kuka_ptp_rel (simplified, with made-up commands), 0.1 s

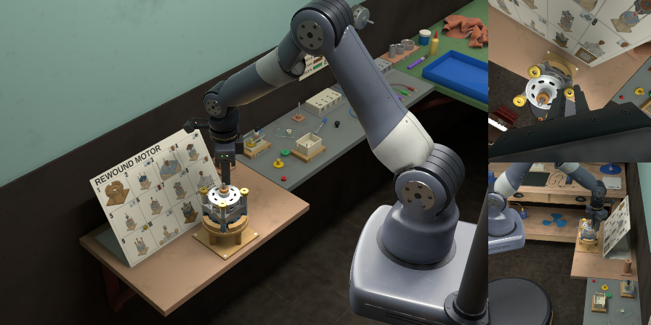R joints 13 48 83 0 49 145, 533 -108 158, -1 0 -100, 38 -92 0, 19. Torso joints 496. Base. Camera 54 1064 1189, 27 -74 -62, -94 -34 -1

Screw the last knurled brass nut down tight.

PTP_REL {A1 0.05, A2 0.02, A3 -0.05, A4 0.04, A5 0.04, A6 6.14}
GRIP(33.8)
